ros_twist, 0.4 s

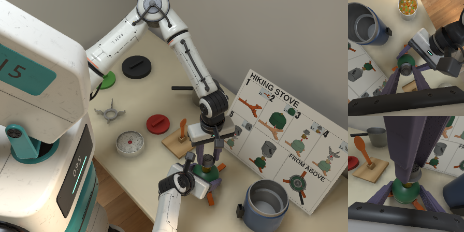R 435 260 842, 33 64 -70, 89 -46 0, 88. L 436 258 943, 0 0 -100, -89 -45 0, 44. Base. Camera 443 -428 1976, -11 63 -77, 99 16 0

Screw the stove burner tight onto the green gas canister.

right_twist: {linear: {x: 0.000, y: 0.000, z: 0.000}, angular: {x: 0.00, y: 0.00, z: 0.00}}
right_gripper: {position: 0.076}
left_twist: {linear: {x: 0.000, y: 0.001, z: -0.001}, angular: {x: 0.00, y: 0.00, z: 2.07}}
left_gripper: {position: 0.044}
cmd_vel: {linear: {x: 0.000, y: 0.000}, angular: {z: 0.000}}
